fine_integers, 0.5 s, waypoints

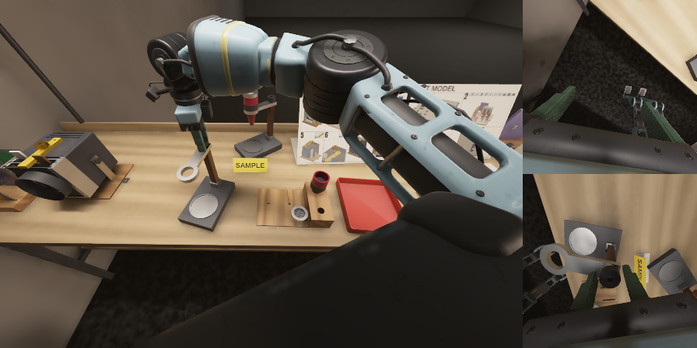R 602 -28 1034, -1 -1 -100, 96 -28 -1, 42. L 412 467 1143, 0 0 -100, 0 -100 0, 110. Base. Head -22 48. Camera 170 -30 1345, 61 -25 -75, -38 -92 0
60151,-2804,103401,25094,18860,-188,4209,41213,46683,114271,31394,-1,25,11000,0,0,0,-3926,8464

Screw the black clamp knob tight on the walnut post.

60171,-2838,103419,11929,29088,-164,4209,41217,46684,114265,31394,-1,25,11000,-7,-2,0,-3915,8462
